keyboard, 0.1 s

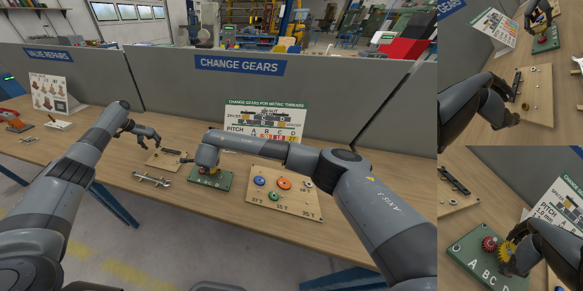R -39 538 437, 0 100 1, 16 -1 99, 50, tips 17 11 124, 26 77 125, 6 79 125, -13 42 57. L -357 521 573, -1 100 -1, -92 -1 -40, 36, tips 17 -21 123, 26 -73 125, 6 -73 124, -13 -40 67. Base. Head 7 42. Camera 601, 0 67 74, 100 0 0

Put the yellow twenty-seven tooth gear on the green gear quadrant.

R> f2 w1 x15 L> x1
